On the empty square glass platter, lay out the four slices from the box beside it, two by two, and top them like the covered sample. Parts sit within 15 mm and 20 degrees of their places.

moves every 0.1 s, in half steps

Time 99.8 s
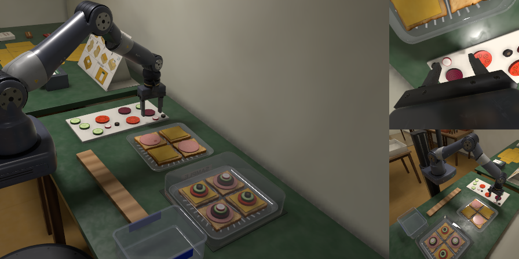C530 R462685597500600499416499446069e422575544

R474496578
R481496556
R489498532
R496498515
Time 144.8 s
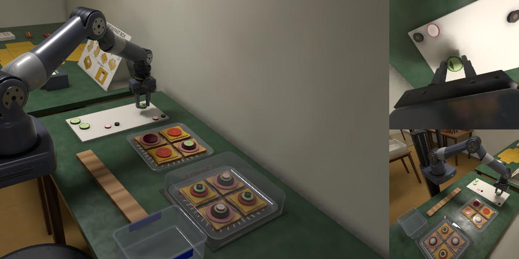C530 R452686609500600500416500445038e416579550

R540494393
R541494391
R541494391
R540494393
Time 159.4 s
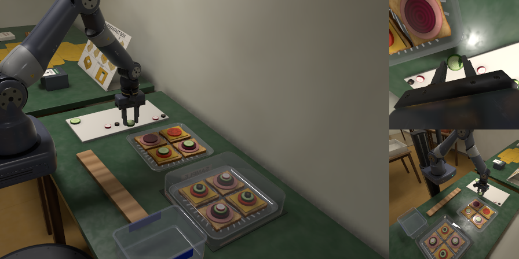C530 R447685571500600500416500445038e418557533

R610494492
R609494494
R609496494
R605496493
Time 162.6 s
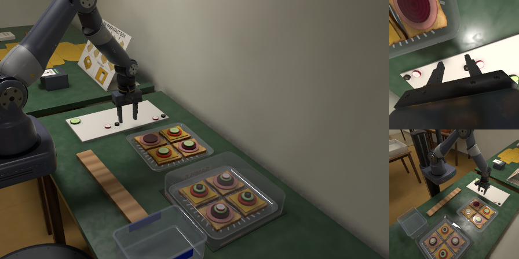C530 R438684575500600500416500445052e412555536

R396500510
R393500510
R394502511
R392500512
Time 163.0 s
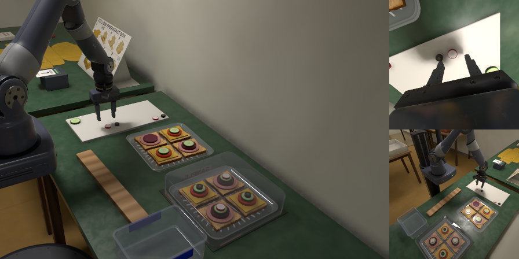C530 R415685578500600500416500445052e399552541

R394500511
R396502510
R406502510
R415500507
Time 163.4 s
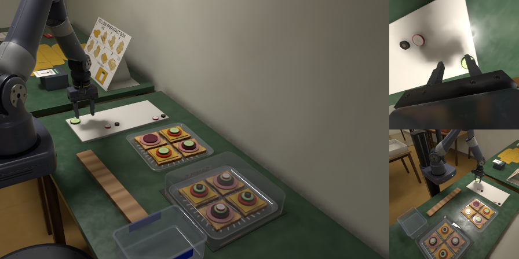C530 R393685581500600500416500445052e386551544

R441498506
R462498504
R484500501
hold
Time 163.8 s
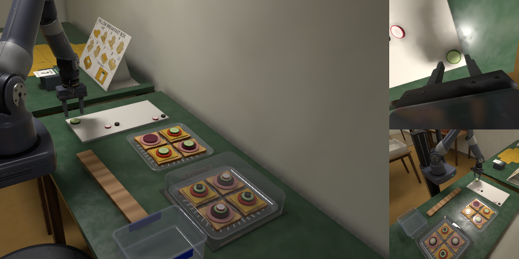C530 R384685582500600500416500445052e380551545

hold
R501498498
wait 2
R501516498501500498500
R501532498
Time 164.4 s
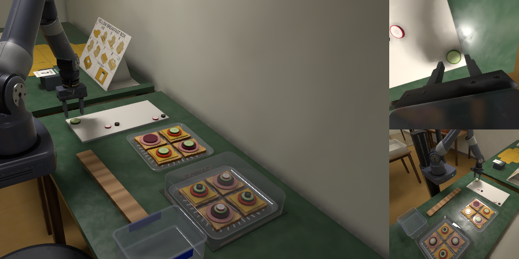C530 R384687582500600500416500445052e380552546

R501540498
R500534500
R500520497
hold
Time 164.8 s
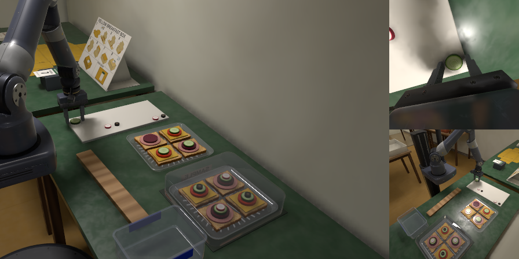C530 R384694582500600500416500445052e380557550

hold
R500498497500500500486
hold
hold
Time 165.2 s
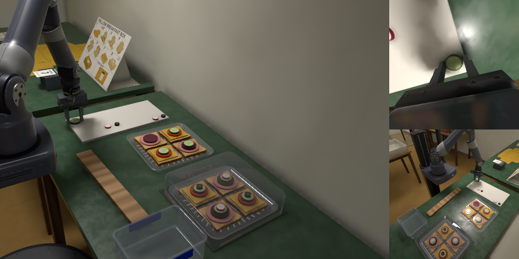C530 R384694582500600500416500445040e380557550

hold
R501498498500500500497
hold
R501496498
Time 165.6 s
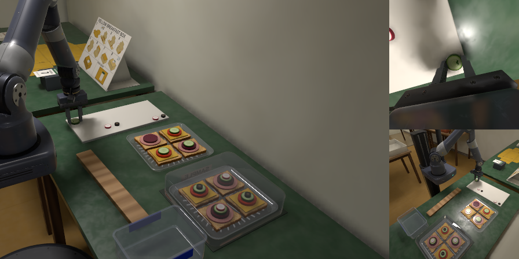C530 R384694582500600500416500445036e380557550

R500484500
R498470499
R500466497
R500472497500500500503
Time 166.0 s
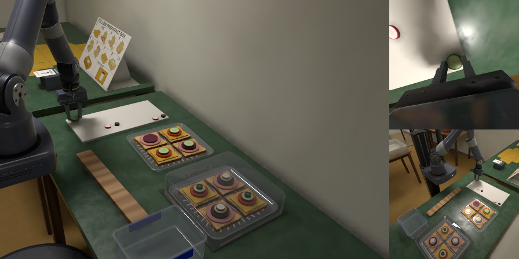C530 R384689582500600500416500445036e380553547

R501484498
hold
R501498498500500500497
hold
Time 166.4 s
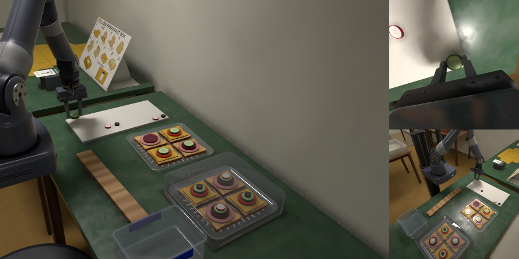C530 R384687582500600500416500445036e380552546

hold
hold
hold
hold
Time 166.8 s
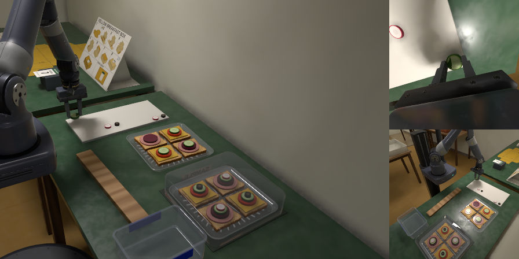C530 R384687582500600500416500445036e380552546

hold
hold
R501500498
hold
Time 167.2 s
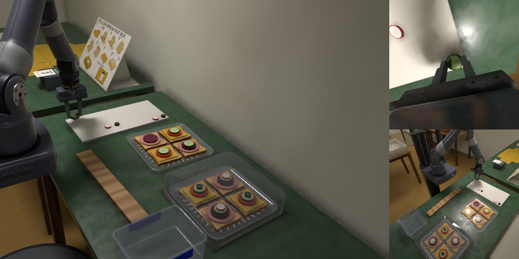C530 R384687582500600500416500445036e380552546

hold
hold
hold
hold
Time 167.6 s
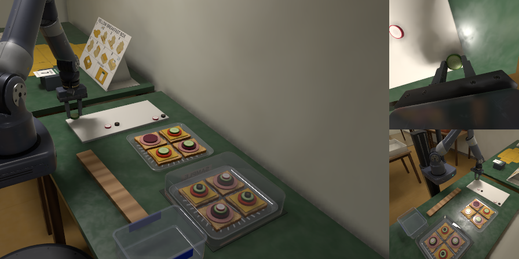C530 R384687582500600500416500445036e380552546

hold
hold
hold
hold
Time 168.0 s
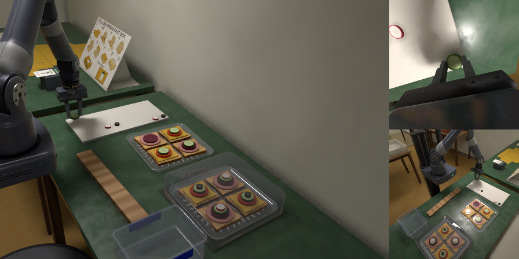C530 R384687582500600500416500445036e380552546

hold
hold
hold
R520498490
R545496483
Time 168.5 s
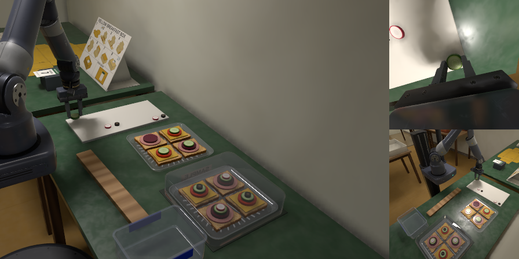C530 R385687582500600500416500445036e381552546

R575496473
R596494464
R606494461
R607494463
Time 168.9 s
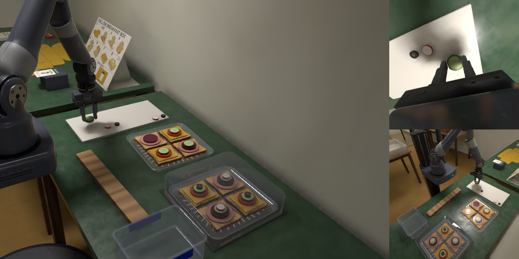C530 R404686575500600500416500445036e393551541

R610494462500500500500
R607494463
R606496461
R606494461
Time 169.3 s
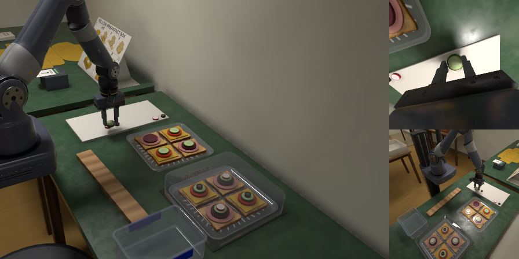C530 R427685567499600500416500445036e408551535

R609494461
R607494463
R605496463
R601496465
